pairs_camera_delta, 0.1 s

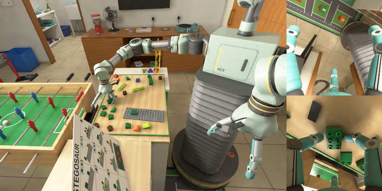R -242 36 1062, 4 78 62, 8 62 -78, 104, tips 0 -34 147, 29 17 147, -98 56 127. L 280 146 444, 5 78 62, -78 -36 51, 142, tips 0 82 147, 71 -41 147, -71 -41 147. Base. Camera 708, -5 -78 -62

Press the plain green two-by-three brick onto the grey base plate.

R: position x=+0 y=+0 z=+0 grip=-3 thumb thumb_x=+0 thumb_y=+4 thumb_z=+0 index index_x=-3 index_y=-2 index_z=+0 middle middle_x=+0 middle_y=+0 middle_z=+0 | L: position x=+0 y=+0 z=+0 | base forward=+0 left=+0 turn_left=+0.0
